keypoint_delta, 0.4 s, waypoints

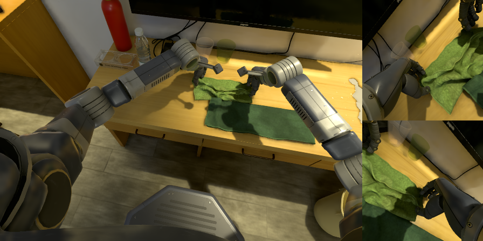R 281 574 480, 0 100 0, 13 0 99, 38, tips 15 20 125, 21 73 126, 4 73 126, -13 74 122, -28 76 109. L 74 574 533, 0 100 0, -44 0 -90, 36, tips 15 -21 125, 21 -72 126, 4 -72 125, -12 -73 121, -27 -75 109. Camera 1104, 0 87 50, 100 0 0

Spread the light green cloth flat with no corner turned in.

R500511500500500505499500496t500500500i500500500m500500500r500500500l500500500 L499512500500500500500500500t500500500i500500500m500500500r500500500l500501500
